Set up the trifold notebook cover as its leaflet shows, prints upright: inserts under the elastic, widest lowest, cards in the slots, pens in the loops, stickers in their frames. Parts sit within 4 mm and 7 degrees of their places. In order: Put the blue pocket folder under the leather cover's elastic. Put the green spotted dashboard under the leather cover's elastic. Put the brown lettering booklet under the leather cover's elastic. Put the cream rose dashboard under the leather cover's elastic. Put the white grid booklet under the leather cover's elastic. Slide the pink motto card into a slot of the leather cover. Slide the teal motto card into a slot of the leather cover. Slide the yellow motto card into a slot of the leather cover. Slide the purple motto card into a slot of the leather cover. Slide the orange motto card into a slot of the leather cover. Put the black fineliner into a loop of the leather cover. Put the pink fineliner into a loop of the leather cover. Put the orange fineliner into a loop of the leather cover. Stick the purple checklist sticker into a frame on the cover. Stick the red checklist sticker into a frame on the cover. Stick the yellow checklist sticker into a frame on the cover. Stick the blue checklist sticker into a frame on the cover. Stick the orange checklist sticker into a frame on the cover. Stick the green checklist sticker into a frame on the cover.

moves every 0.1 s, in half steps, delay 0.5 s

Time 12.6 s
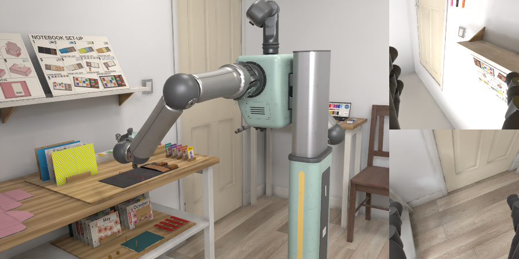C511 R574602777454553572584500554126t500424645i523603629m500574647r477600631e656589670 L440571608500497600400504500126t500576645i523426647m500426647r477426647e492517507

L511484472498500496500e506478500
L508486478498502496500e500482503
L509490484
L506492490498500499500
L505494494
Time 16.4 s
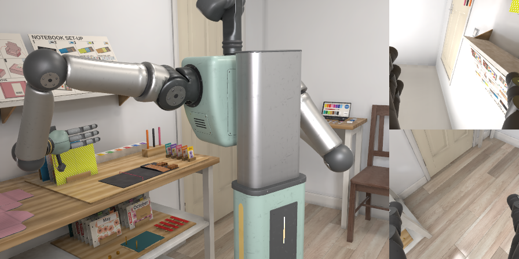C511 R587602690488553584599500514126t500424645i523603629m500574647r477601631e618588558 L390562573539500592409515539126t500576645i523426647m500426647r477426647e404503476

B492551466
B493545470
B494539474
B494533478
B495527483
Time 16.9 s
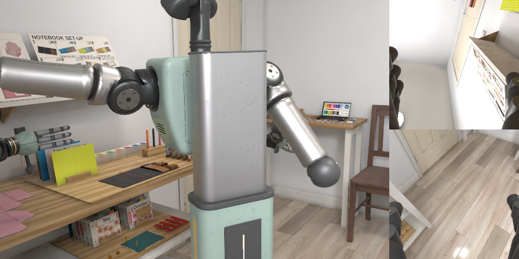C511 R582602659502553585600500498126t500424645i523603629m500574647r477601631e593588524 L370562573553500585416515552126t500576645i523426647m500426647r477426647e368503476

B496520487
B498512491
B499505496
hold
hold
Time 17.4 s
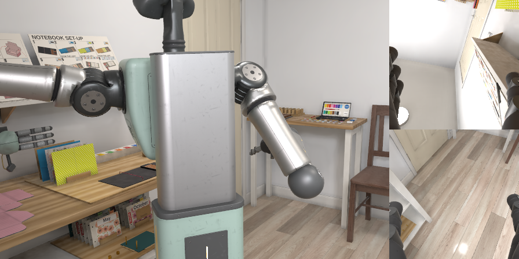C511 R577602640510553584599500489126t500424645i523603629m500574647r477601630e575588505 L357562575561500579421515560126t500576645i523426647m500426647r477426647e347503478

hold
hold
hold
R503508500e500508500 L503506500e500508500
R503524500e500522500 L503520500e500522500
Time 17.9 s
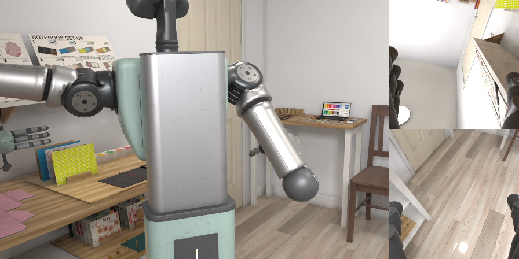C511 R577602638511553584599500487126t500424645i523603629m500574647r477601630e572588502 L356562576562500579422515561126t500576645i523426647m500426647r477426647e344503479

R503538500e498536499 L503536500e500538500
R501548498e491544498 L503546500e499546502
R501548498e491544498 L501548498e497546503
R503544500e496542499 L501542498e499542502
R503538500e504540501 L503534500e501538498
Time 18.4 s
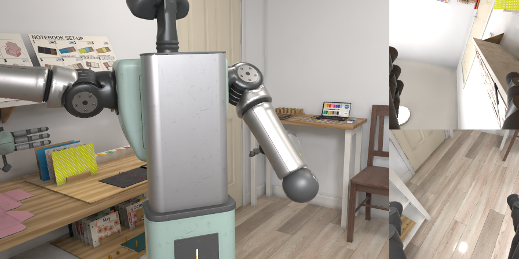C511 R576604637511553584599500487126t500424645i523603629m500574647r477601630e571590502 L356565576562500579422515561126t500576645i523426647m500426647r477426647e343505479

R503524500e515532505 L503520500e504526495
hold
hold
R501498498
hold
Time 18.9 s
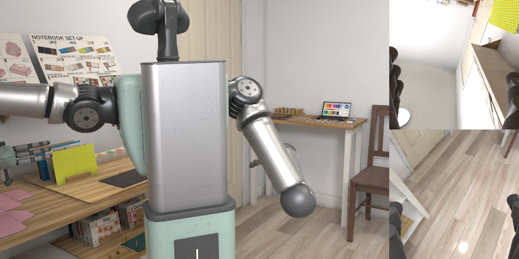C511 R576617637511553584599500487126t500424645i523603629m500574647r477602630e570602502 L356577576562500579422515561126t500576645i523426647m500426647r477426647e343517479

hold
R500526500t500503500m500497500r500501499 L495502506t500497500i500503500m500503500r500503500
R503550500t500507500m500494500 L484506513t500493500i500507500m500507500r500507500
R503558500t500509500m500491500 L475512520t500490500i500509500m500509500r500509500
R500556500t500510500m500490500 L471514525t500489500i500510500m500510500r500510500
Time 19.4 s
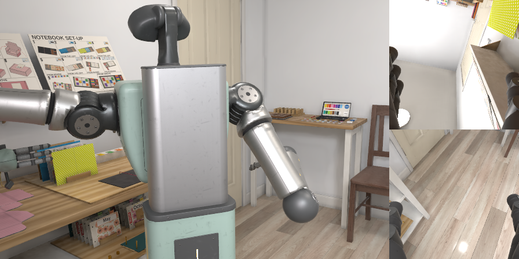C511 R576617637511553584599500487126t500424645i523603629m500574647r477602630e572604502 L356578576562500579422515561126t500576645i523426647m500426647r477426647e343519479

R500556500t500510500m500489500 L465514528t500490500i500510500m500510500r500510500
R501558498t500508500m500489500 L463516531t500492500i500511500m500511500r500511500
R503558500t500506499m500489499 L463516531t500494500i500511500m500511500r500511500
R503554500t500506499m500489499 L463516531499500502500t500495500i500511500m500511500r500511500
R501534498t500506500m500489499 L463516531t500494500i500511500m500511500r500511500
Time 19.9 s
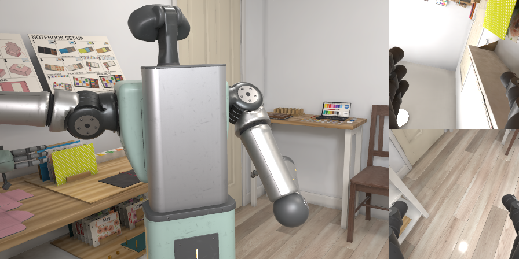C511 R576629638511553584599500487113t500433645i523603629m500564647r477601631e562607500 L350580580562500578422515561112t500566645i523436647m500436647r477436647e342524481

Rt500507500m500489495 L463516531500500500500t500493499i500511500m500511500r500511500
Rt500508500m500489490 L464516530t500492499i500511500m500511500r500511500
Rt500509500m500489487 L463516531500500500500t500491500i500512500m500512500r500512500
Rt500509496m500496493 L464516532t500490500i500512500m500512500r500512500
Rt500509494m500496494 L468514533t500490500i500512500m500512500r500512500
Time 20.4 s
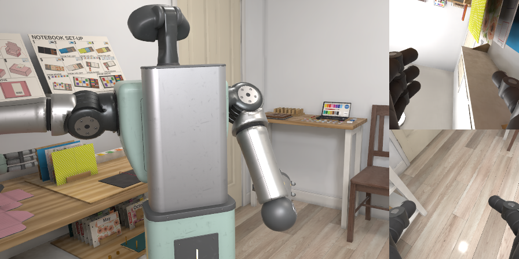C511 R576642638511553584599500487086t500444645i523603629m500547646r477601631e556609500 L339585589562500578422515561087t500557646i523452647m500452647r477452647e339537487

Rt500509491 L471512533t500490500i500512500m500512500r500512500
Rt500509489 L473512535t500490500i500512500m500512500r500512500
Rt500505493 L477514536499500502500t500489500i500506500m500506500r500506500
Rt500503495 L480512535t500489500i500505500m500505500r500505500
Rt500502496 L485508529t500488500
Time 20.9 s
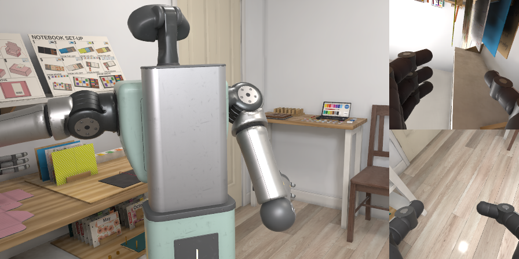C511 R576642638511553584599500487061t500455643i523603629m500534634r477601631e555609500 L329590597562500578423515562058t500545645i523469647m500469647r477469647e339551496

Rt500502498 L491506519t500488500
Rt500501502i500499501m500496498r500501499 L495502512t500496499i500503499m500503499r500503499
Rt500499502i500500499m500501499r500502498 L499500507502500501500t500491497i500506498m500506498r500506498
Rt500500499m500501500 Lt500497500i500500499m500500499r500500499
Rr500503497 L502498501t500496499i500501500m500501500r500501500
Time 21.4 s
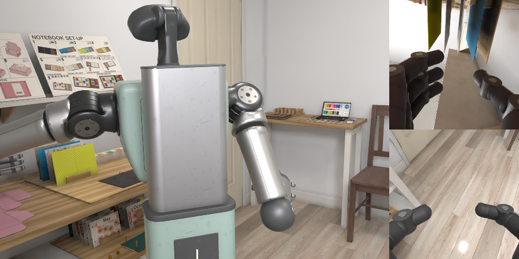C511 R576642638511553584599500487049t500465631i523603629m500531631r477601631e555609500 L322593607563500578423515562033t500530645i523480647m500480647r477480647e340561507

Ri500504497 Lt500493498i500502499m500502499r500502499
Ri500504496 Lt500499501i500498501m500498501r500498501
Rt500500499
Ri500501499
R504500501
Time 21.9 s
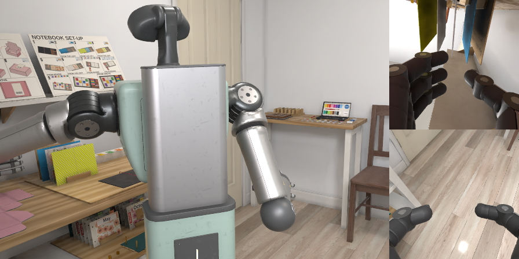C511 R576642637511553584599500487048t500466630i523599632m500531631r477600631e555609500 L321594609563500578423515562021t500521644i523483646m500483646r477483646e341564509

hold
hold
R503500500
hold
hold
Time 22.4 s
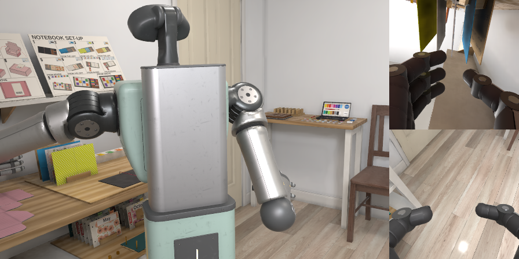C511 R576642638511553584599500487048t500466629i523603629m500532631r477600631e556609500 L321594609563500578423515562021t500520645i523481647m500481647r477481647e341564509

L512500523
L519504548
L523506559
L523506559
L522506557499498502500
R503500497 L524504552
L523500541
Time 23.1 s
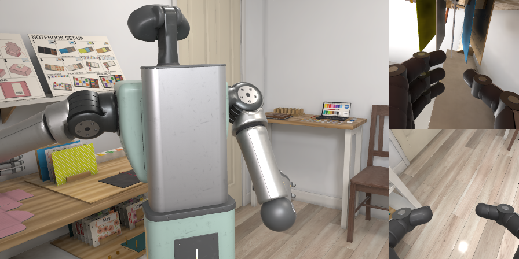C511 R577642638511553584599500487048t500466629i523603629m500532631r477600631e556609500 L322595612563500578423515562021t500521645i523481647m500481647r477481647e341564513

L522500530
L520498523
L520498520
L512496513
hold
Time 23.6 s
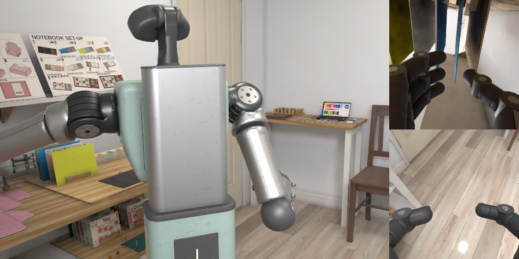C511 R577643638511553584599500487048t500466629i523603629m500532631r477600631e556609500 L328597628562500578423515562021t500521645i523481647m500481647r477481647e342564522

hold
L503498497t500497500i500502500m500502500r500502500
Lt500494500i500505500m500505500r500505500
Li500505500m500505500r500505500
Lt500494500i500505500m500505500r500505500
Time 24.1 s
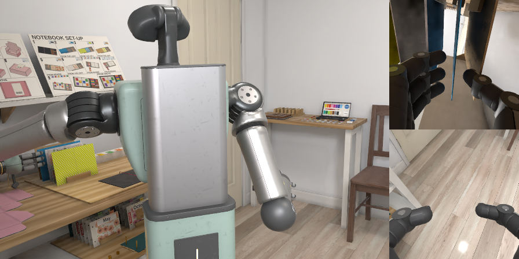C511 R577643638511553584599500487048t500466629i523603629m500532631r477600631e556609500 L332597634562501578422515561021t500521645i523481647m500481647r477481647e342563524

Lt500494500i500505500m500505500r500505500
Lt500494500i500505500m500505500r500505500
Lt500494500i500505500m500505500r500505500
Lt500494500i500505500m500505500r500505500
Li500505500m500505500r500505500
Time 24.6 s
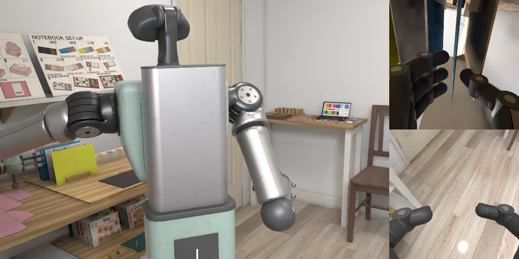C511 R577643638511553584599500487048t500466629i523603629m500532631r477600631e556609500 L332597634562501578422515561011t500515645i523486647m500486647r477486647e342563524

Lt500496498i500502499m500502499r500502499
Lt500490495i500504498m500504498r500504498
Lt500485491i500507496m500507496r500507496
Lt500485491
L503492500t500485492i500508496m500508496r500509496e503502508
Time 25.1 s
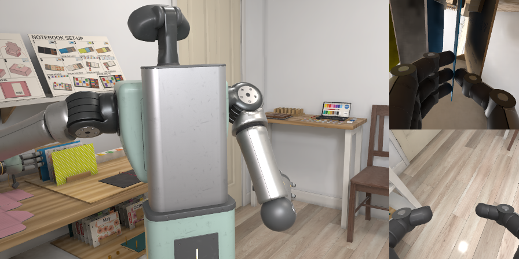C511 R577643638511553584599500487048t500466629i523603629m500532631r477600631e556609500 L332597634562501578422515561000t500509646i523492647m500492647r477492647e342563524

L499474502503502500500i500508497m500508497
L496452505503504500500
L493430505500508500500
L492416506500510500500
L491406508503512500500
L491402508501512498500
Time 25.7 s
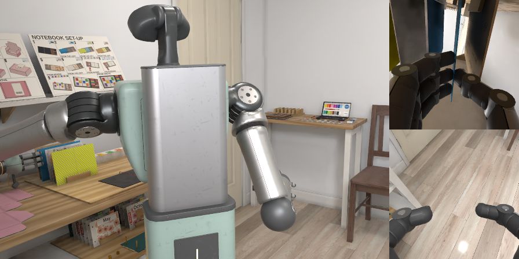C511 R577643638511553584599500487048t500466629i523603629m500532631r477600631e556609500 L332596634562500578423515562000t500507644i523493646m500493646r477493646e342563525

L499406502497512495500
L508416494494510489500
L517440486489508482500
L525458480486506477500
L535476475483504474500
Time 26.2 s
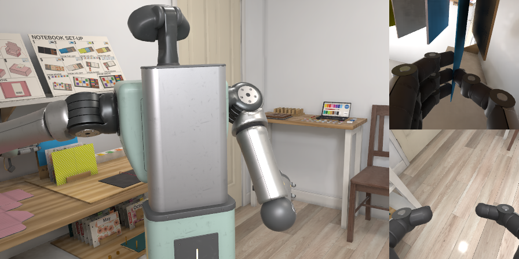C511 R577643638511553584599500487048t500466629i523603629m500532631r477600631e556609500 L329576636569499573428514568000t500507644i523493646m500493646r477493646e341555528

L540488469481502473500
L543496466480502472500
L543500466478502470500
L543504466478502470500
L546506466478500470500
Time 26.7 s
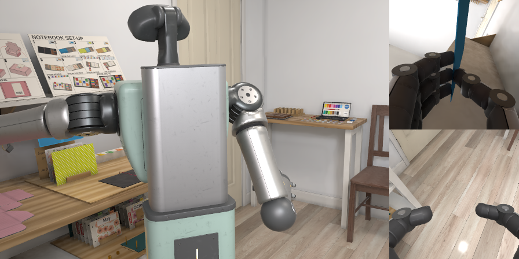C511 R577643638511553584599500487048t500466629i523603629m500532631r477600631e556609500 L333559633574494567437531571000t500507644i523493646m500493646r477493646e338548520

L546510466478500473500
L546512463478502473500
L548518462475500473500
L551526462474500472500
L554536459474500475500
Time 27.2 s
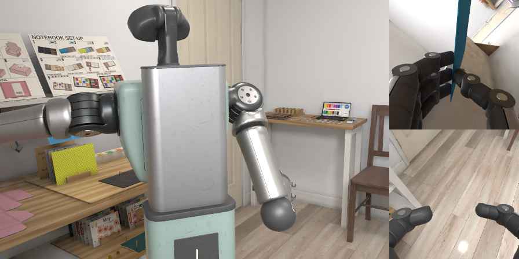C511 R577643638511553584599500487048t500466629i523603629m500532631r477600631e556609500 L344559624572488568451561563000t500507644i523493646m500493646r477493646e337546505

L554546459474498478500
L557556459472498481500
L558562460472498481500
L559568459470496482500
L557570459471496485500
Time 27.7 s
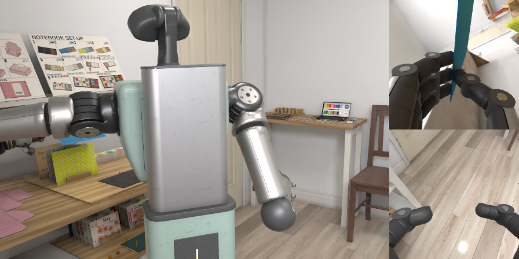C511 R577643638511553584599500487048t500466629i523603629m500532631r477600631e556609500 L357565615568486571470584546000t500507644i523493646m500493646r477493646e338542493

L559574459471498485500
L557572462473498485500
L546560468476498488500
L534540476484498491500
L522526484488498495500
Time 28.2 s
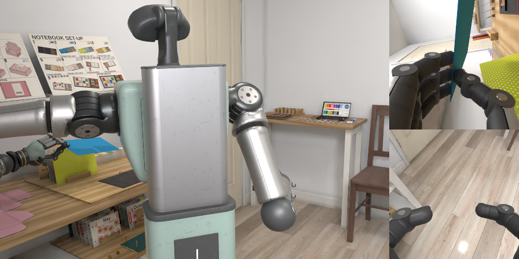C511 R577643638511553584599500487048t500466629i523603629m500532631r477600631e556609500 L372582604564494577486597520000t500507644i523493646m500493646r477493646e339538486

L513514491494500498500
L507506495t500486494i500509496m500509496r500508497
L504500498498500499500
hold
hold
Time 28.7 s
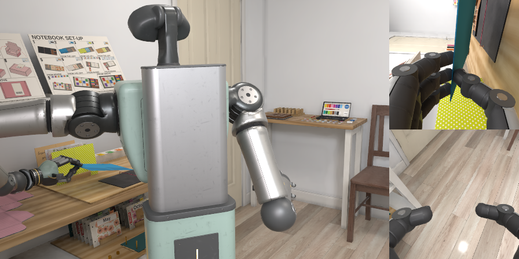C511 R577643638511553584599500487048t500466629i523603629m500532631r477600631e556609500 L384599596562502579497600499000t500507644i523493647m500493646r477493646e340538486

L506512508495500506500
L511526515489502509500
L513530519488502511500
L514528520488500511500
L520518523491500508500
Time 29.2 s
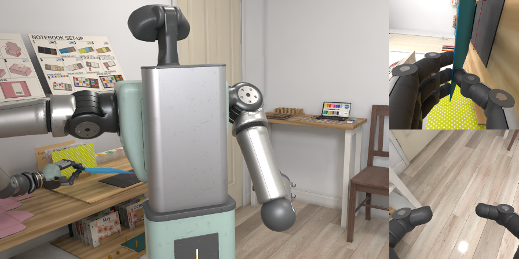C511 R577643638511553584599500487048t500466629i523603629m500532631r477600631e556609500 L385600595562503579498600497000t500507645i523493646m500493646r477493647e340538486

L523508525493500505500
L525506527493500505500
L523506525491500508500
L514510515481500516500
L506514502473500522500
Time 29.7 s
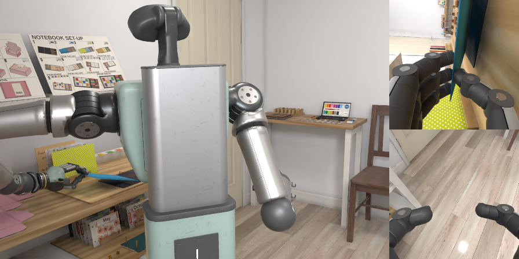C511 R577643638511553584599500487048t500466629i523603629m500532631r477600631e556609500 L387607600561516577490599488000t500507645i523493646m500493646r477493647e339541489

L503514497472500523500
L500514497471500525500
L501514498471502525500
L503512500471502525500
L506510502475500520500
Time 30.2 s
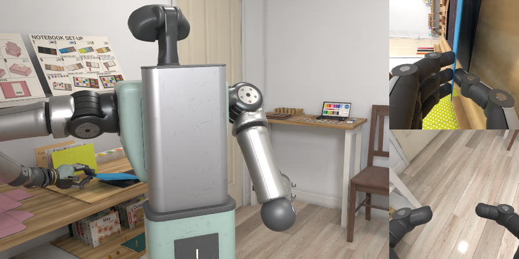C511 R577643638511553584599500487048t500466629i523603629m500532631r477600631e556609500 L392610606559530575482595476000t500507645i523493646m500493646r477493647e339541490

L511506509481500516500
L517504514489500509500t500482491i500507497m500507497
L517502517e495508533
L512500510
L506498505
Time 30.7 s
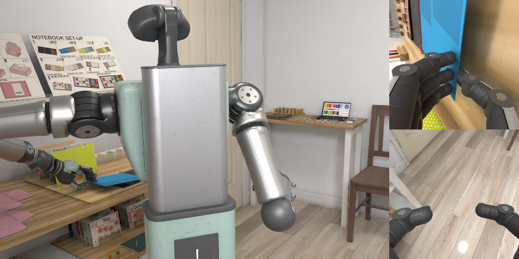C511 R577643638511553584599500487048t500466629i523603629m500532631r477600631e556609500 L392615605549560563462580453000t500509646i523494646m500493646r477493646e338541493

hold
hold
L501498498489500506500t500485493i500505498m500505498r500506498
L503496500483500514500t500495498i500502499m500502499r500502499
L504494501480502517500t500500499i500499500m500499500r500500499
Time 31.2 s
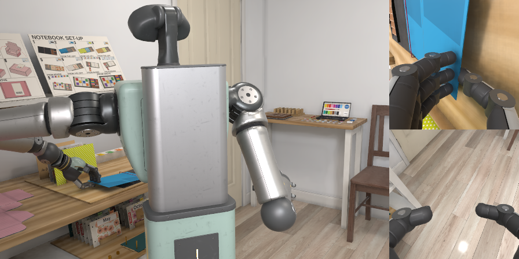C511 R577643638511553584599500487048t500466629i523603629m500532631r477600631e556609500 L394616609546566559459575449000t500511647i523493646m500493646r477493647e337543499

L504496501478502516500t500500499r500499500
L502496501483500514500t500499499i500499500m500499500r500499500
L502496501487500512500t500499499i500499500m500499500r500499500
L504496501489500509500t500501499i500497500m500497500r500497500
L504496501491500508500t500504498i500493500m500493500r500493500
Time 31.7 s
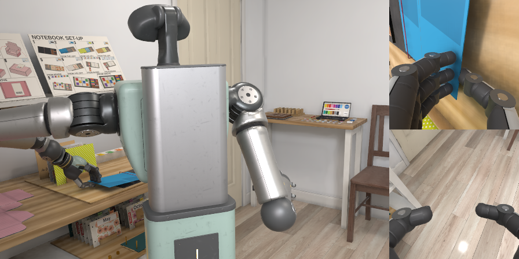C511 R577643638511553584599500487048t500466629i523603629m500532631r477600631e556609500 L395616609542573554454569443002t500513648i523493646m500493646r477493646e337543504

L498496496496502502500t500507497i500489500m500488500r500489500
L495496490504506495500m500490500
L494498482509512492500t500504499i500495500m500495500r500496500
L497498479512518489500t500501500i500499500
L501498477512522486500m500501500
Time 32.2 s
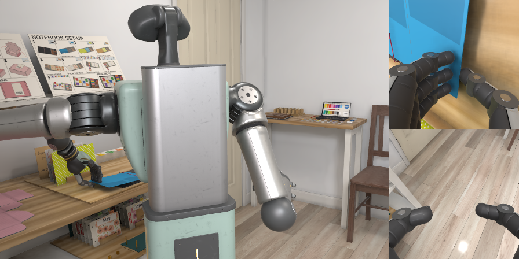C511 R577643638511553584599500487048t500466629i523603629m500532631r477600631e556609500 L395615609534583544448555435008t500516647i523490646m500490646r477489646e337544513

L507498477512524486500
L510496477512526486500
L514498478512528486500
L513498482509524489500
L510498485507518492500
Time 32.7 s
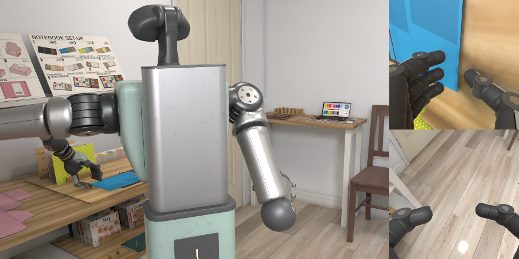C511 R577643638511553584599500487048t500466629i523603629m500532631r477600631e556609500 L394615605543579544445562444023t500521645i523481646m500480646r477481646e337543505

L508498491504510495500
L505500494503506497500
hold
hold
hold
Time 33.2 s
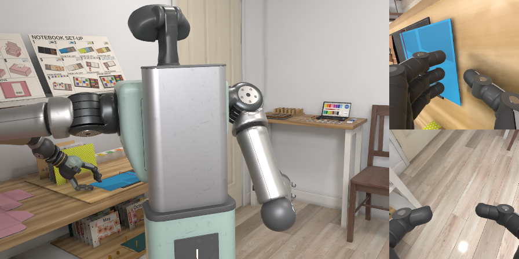C511 R577643638511553584599500487048t500466629i523603629m500532631r477600631e556609500 L397614600561569539442573464022t500521645i523481646m500481646r477481646e337542501

L510498506
L519500511
L522500514498500499500
L519500514
L518500516
